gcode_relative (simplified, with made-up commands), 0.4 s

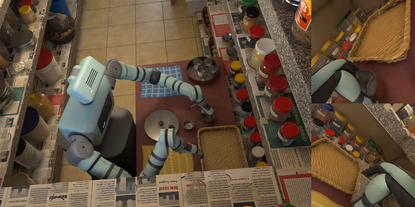R 550 -110 1041, 0 0 -100, 100 0 0, 81, tips 13 -10 103, 18 89 104, 3 90 105. L 604 206 842, 0 0 -100, -94 34 0, 39, tips 13 -4 105, 13 -74 106, 5 -37 62. Base. Camera 616 -570 2270, -20 49 -85, 97 21 -11

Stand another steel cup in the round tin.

T2 G91 G1 X0.1 Y0.4 Z7.1 A0.0 B0.0 C0.0 S22.8
T2 M100 (thumb) 0.0 -13.3 -0.1
T2 M100 (index) 0.8 12.4 -0.1
T2 M100 (middle) 0.0 -0.1 -4.1
